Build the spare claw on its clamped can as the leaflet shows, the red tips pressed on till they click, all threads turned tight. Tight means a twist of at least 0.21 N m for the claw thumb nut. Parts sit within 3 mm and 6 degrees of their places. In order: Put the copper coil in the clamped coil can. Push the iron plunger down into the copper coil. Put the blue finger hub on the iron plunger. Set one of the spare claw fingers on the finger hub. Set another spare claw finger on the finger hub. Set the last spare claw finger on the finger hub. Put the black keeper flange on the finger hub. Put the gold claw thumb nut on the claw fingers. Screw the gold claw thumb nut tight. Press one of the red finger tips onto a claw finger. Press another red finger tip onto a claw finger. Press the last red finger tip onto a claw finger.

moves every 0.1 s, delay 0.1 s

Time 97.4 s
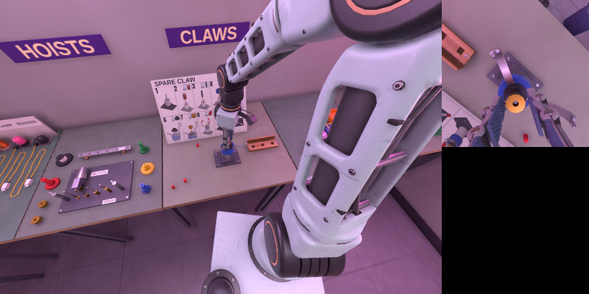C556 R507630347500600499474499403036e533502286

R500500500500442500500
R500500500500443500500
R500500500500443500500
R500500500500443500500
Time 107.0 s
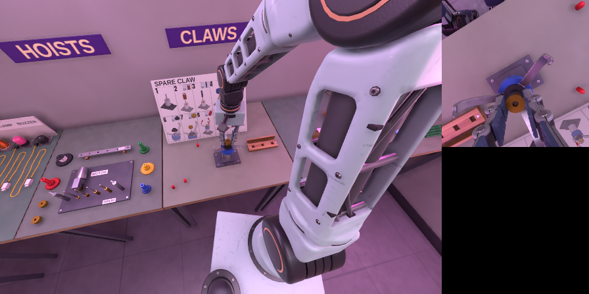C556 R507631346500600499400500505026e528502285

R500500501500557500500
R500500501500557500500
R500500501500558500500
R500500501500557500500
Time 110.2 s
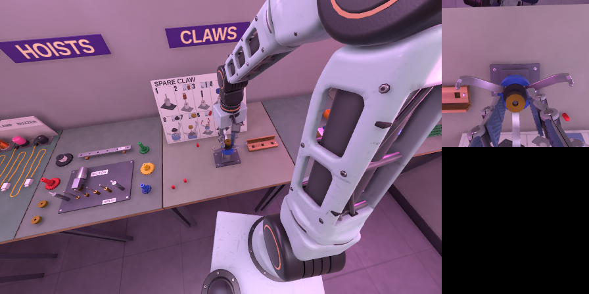C556 R507631347500600500415500447036e530502286

R500500500500442500500
R500500500500443500500
R500501500500443500500
R500501500500442500500
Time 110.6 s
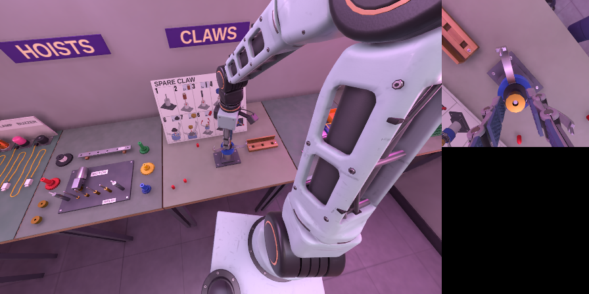C556 R506631347500600500486500401036e533502287

R500500500500443500500
R500500500500442500500e504500501
R500500500500442500500
R500500500500442500500
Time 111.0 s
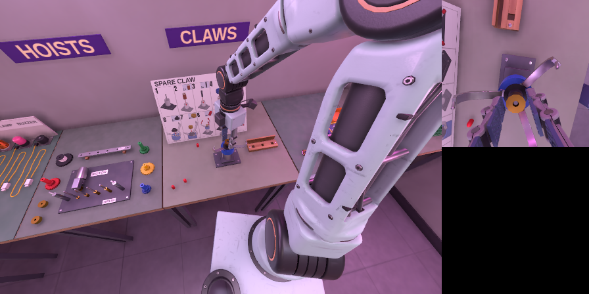C556 R506631347500600499567500426036e535503288

R501500500500447500500
R500500500500467500500
R499500500500489500480
R500500500
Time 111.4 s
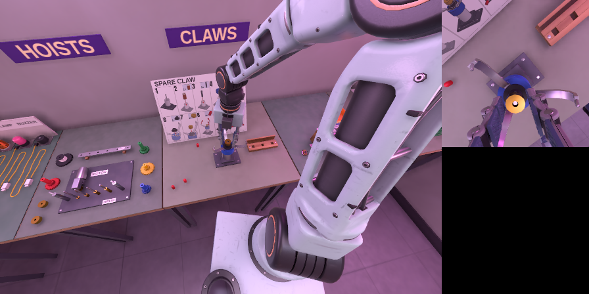C556 R506631347500600499598500478036e538503289

hold
hold
hold
hold
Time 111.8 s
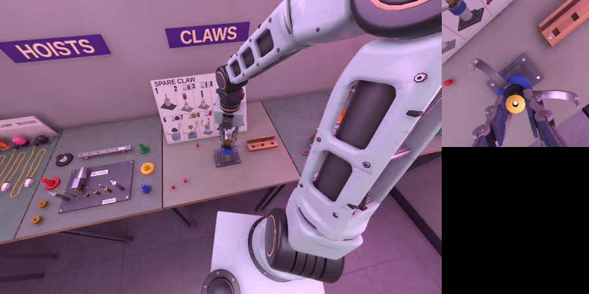C556 R507631347500600499598500478026e538503289

hold
hold
R500500500500523500500
R500500500500547500500
R500500500500555500500
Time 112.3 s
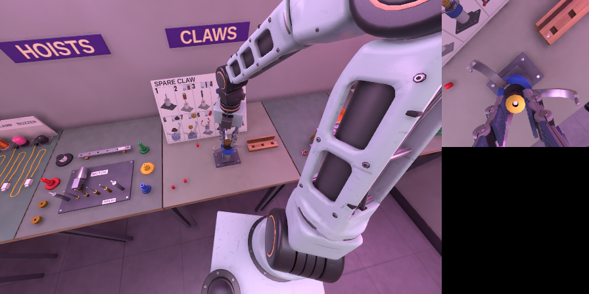C556 R507631347500600499594500465026e537503289

R500500500500555500500
R500500500500555500500
R500500500500555500500
R499500500500556500500
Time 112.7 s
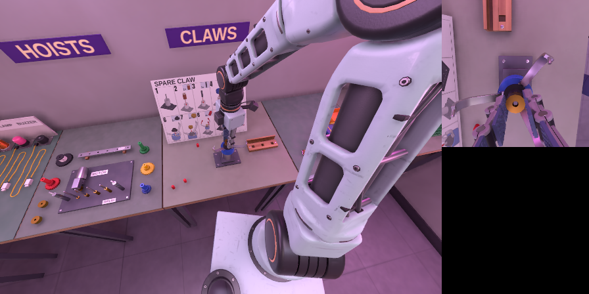C556 R507631347500600499537499407026e534502287

R499500500500556500500
R499500500500556500500
R499500500500556500500
R500500501500555500500
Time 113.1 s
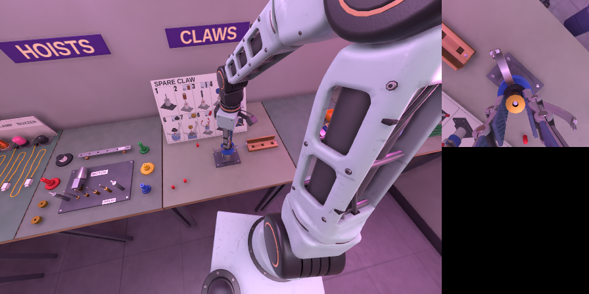C556 R507631346500600499465499406026e531502286

R500500501500556500500
R500500501500556500500
R500500501500555500500
R500500501500555500500
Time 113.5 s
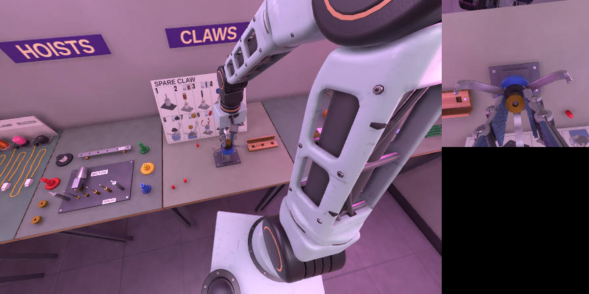C556 R507631346500600500403500474026e528502286

R500500501500556500500
R500500501500556500500
R500500501500556500500
R500500501500556500500
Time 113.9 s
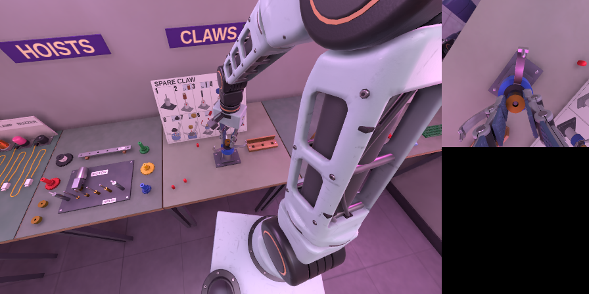C556 R507631346500600500416500554026e526502285

R500500501500555500500
R500500501500552500500
R500500500500547500500
R500500500500541500500
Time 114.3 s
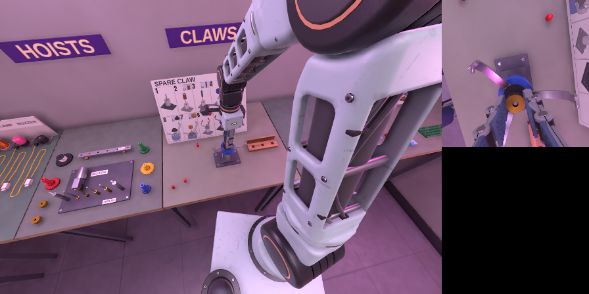C556 R506631347500600499481501598026e523502284

R500500500500536500500
R500500500500532500500
R500499500500527500500
R500499500500516500500
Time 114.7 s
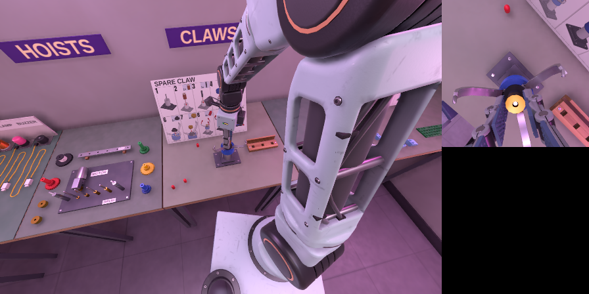C556 R507632346500600499530501595027e521502284

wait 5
R501498500
hold
hold
R501498500500515500500
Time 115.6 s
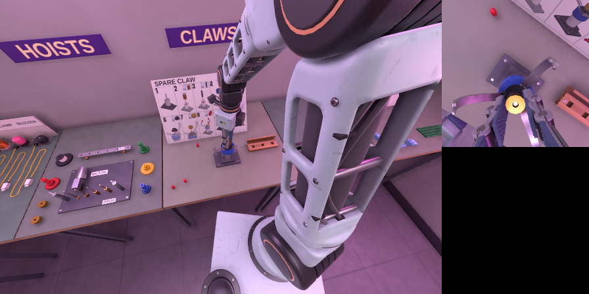C556 R507632346500600499547501588026e521502283

R501498500500527500500
R500498500500522500500
hold
hold
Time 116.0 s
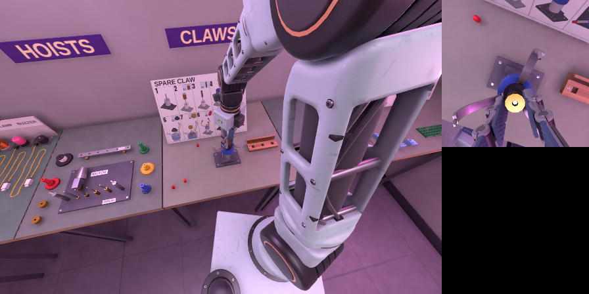C556 R507632346500600499567501574027e520502283

hold
R499498501501501500510
hold
hold
hold
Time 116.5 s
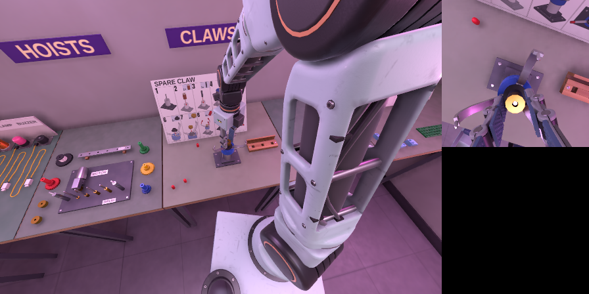C556 R507631347500600500569500573031e520502283

hold
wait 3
R500501500
hold
hold
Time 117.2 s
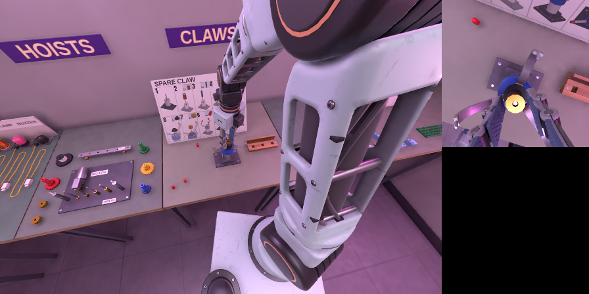C556 R507631347500600500569500573036e520502283

hold
R500495500500499500500
R500488499500496500500
R497477498500490500500
R493469496500483500500
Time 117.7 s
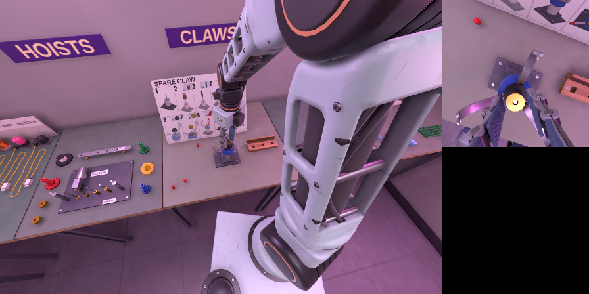C556 R507630346500600500568500574036e521502281

R486468491499477500500
R478473486499473500497
R469485480499468500500
R461495476500462500500
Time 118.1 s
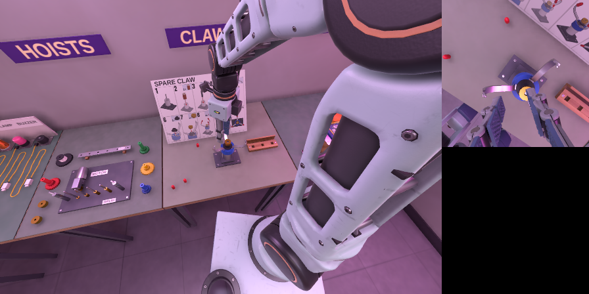C556 R500616343500600500539500592036e526499273

R458505474500458501500
R458512473499456501500
R460516474499455500500
R460519475500454500500
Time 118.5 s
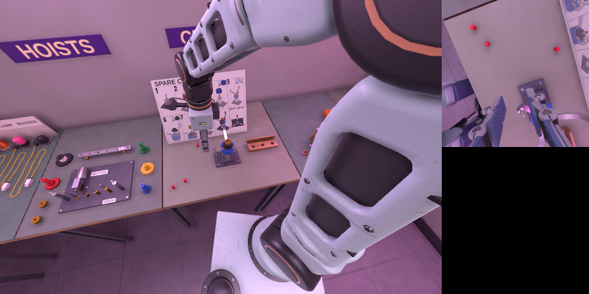C556 R485616333500600500487500599033e524499271

R461521476500453501500
R461523476499454501500
R463526477499456501500
R464530477500457501500
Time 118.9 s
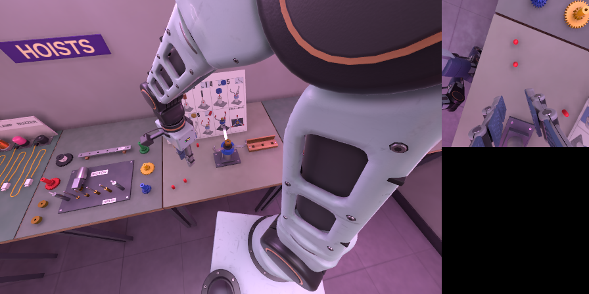C556 R466626321501600499421501561033e516501275

R468533479500460501500
R472536482500464501500
R480537488499471501500
R488534493499478501500
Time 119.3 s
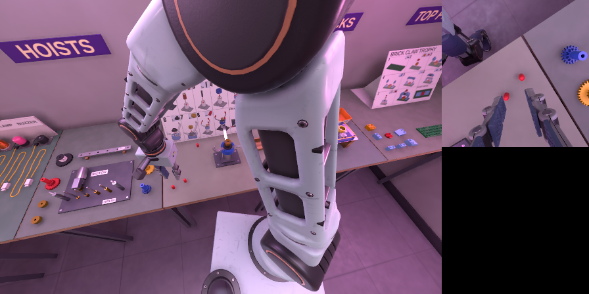C556 R452641312501600499400501504033e504507283

R495524497500486502500
R499515498500493501500
R500507500
hold
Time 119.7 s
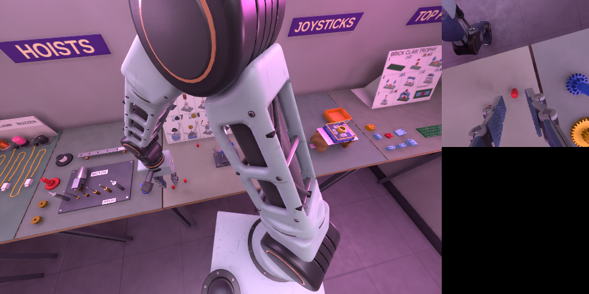C556 R449651310500600498402500480033e497512289

hold
hold
hold
R501504500501500500500
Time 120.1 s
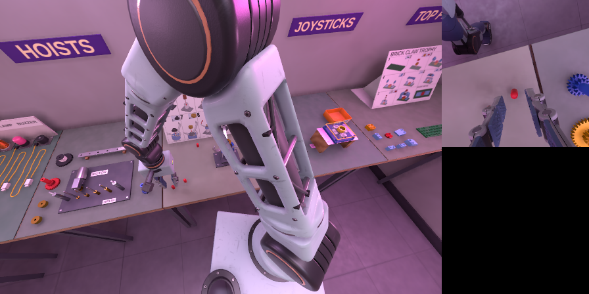C556 R448653310500600498402500480033e497513289

R501509500
R501515500
R501519500501500500500
R500516500
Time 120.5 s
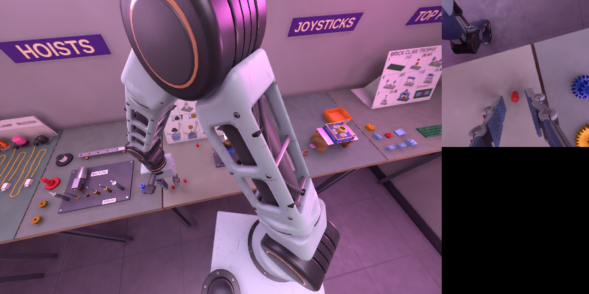C556 R449657310500600499402500480033e495514290

R500511500
R500505500
hold
hold
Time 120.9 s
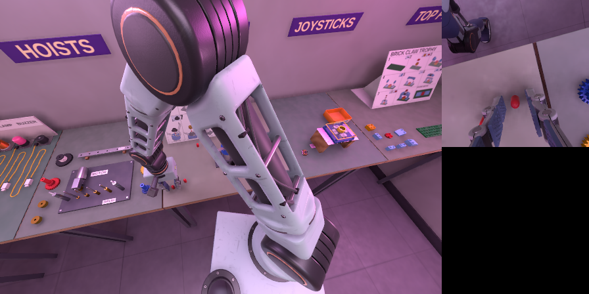C556 R449662310500600500402500480033e491517291

R500500500500500500466
hold
hold
hold
